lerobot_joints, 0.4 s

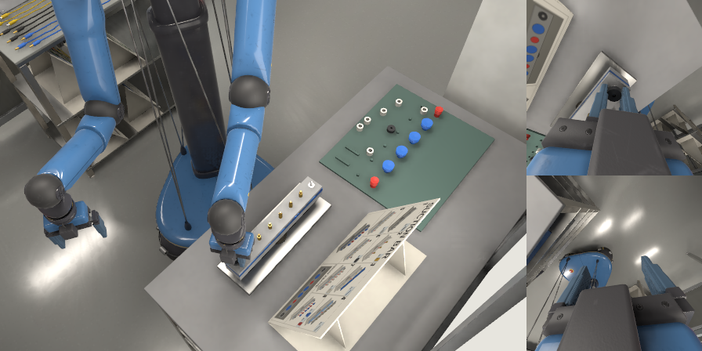R joints 24 9 105 0 -114 -24, 444 -378 135, 0 0 -100, 0 -100 0, 94. L joints -24 39 53 0 -92 -5, 604 -20 108, 0 0 -100, -49 -87 0, 25. Torso joints 733. Base. Camera 1078 -38 1207, -53 12 -84, 27 96 -4
{"right_j1.pos": 24.0, "right_j2.pos": 8.9, "right_j3.pos": 104.7, "right_j4.pos": 0.1, "right_j5.pos": -113.6, "right_j6.pos": -24.0, "right_grip.pos": 100, "left_j1.pos": -24.2, "left_j2.pos": 38.9, "left_j3.pos": 52.9, "left_j4.pos": -0.1, "left_j5.pos": -91.7, "left_j6.pos": -5.2, "left_grip.pos": 27, "t1.pos": 733.5, "forward.pos": 0.0, "left.pos": 0.0, "turn_left.pos": 0.0}

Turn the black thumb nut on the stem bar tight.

{"right_j1.pos": 24.0, "right_j2.pos": 9.0, "right_j3.pos": 104.6, "right_j4.pos": 0.1, "right_j5.pos": -113.6, "right_j6.pos": -24.0, "right_grip.pos": 100, "left_j1.pos": -24.2, "left_j2.pos": 39.1, "left_j3.pos": 52.5, "left_j4.pos": -0.1, "left_j5.pos": -91.5, "left_j6.pos": -53.8, "left_grip.pos": 22, "t1.pos": 733.4, "forward.pos": 0.1, "left.pos": 0.0, "turn_left.pos": 0.0}
